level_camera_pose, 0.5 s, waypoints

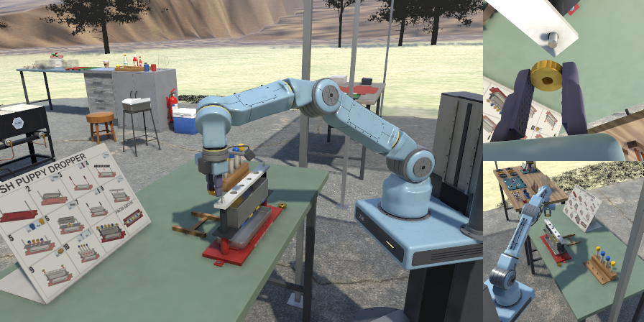R -70 387 875, 0 100 0, 58 0 -82, 28. Camera 596, -1 33 94, 100 2 0
R482597469500600500558500418028

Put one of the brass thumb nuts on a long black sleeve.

R485597469500600501558500419018
